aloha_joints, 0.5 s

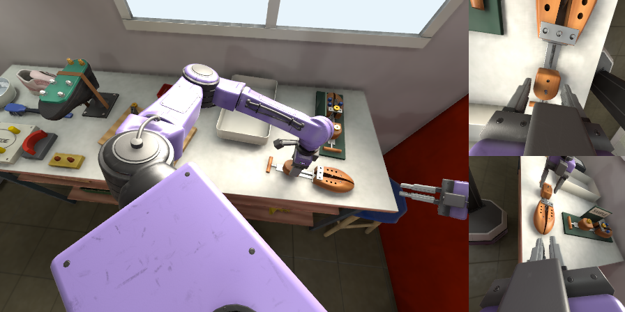R joints 82 24 66 35 133 101 -3, 607 -149 134, -24 79 -56, 63 57 53, 14. L joints 71 41 88 101 -79 -94 33, 470 137 54, 0 0 -100, -84 -54 0, 62. Torso joints 823. Base. Head 48 61. Camera 93 49 701, 32 36 -88, 75 -66 0
[1.236, 0.712, 1.529, 1.767, -1.383, -1.637, 0.576, 0.66, 1.425, 0.413, 1.158, 0.612, 2.316, 1.759, -0.049, 0.15, 0.823, 0.000, 0.000, 0.000, 0.845, 1.070]

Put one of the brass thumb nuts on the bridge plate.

[1.293, 1.049, 1.559, 2.042, -1.299, -1.689, 0.692, 0.66, 1.424, 0.413, 1.158, 0.612, 2.316, 1.758, -0.049, 0.15, 0.823, 0.000, 0.000, -0.001, 0.843, 1.069]
